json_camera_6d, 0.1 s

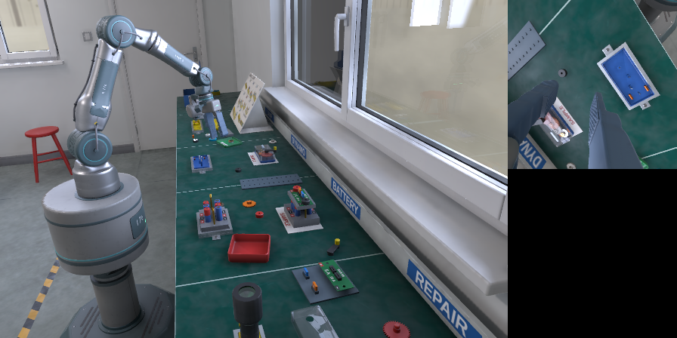R -169 -145 1618, 20 94 26, -71 -4 70, 54. Base. Camera 629, -5 -92 -39
{"arm": {"position": [-0.169, -0.145, 1.618], "rotation": [-0.673, 0.328, -0.663, -0.711, -0.043, 0.701], "gripper": 0.054}, "base": [0.000, 0.000, 0.000]}

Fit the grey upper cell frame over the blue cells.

{"arm": {"position": [-0.168, -0.171, 1.677], "rotation": [-0.502, 0.346, -0.793, -0.853, -0.046, 0.520], "gripper": 0.056}, "base": [0.000, 0.000, 0.000]}
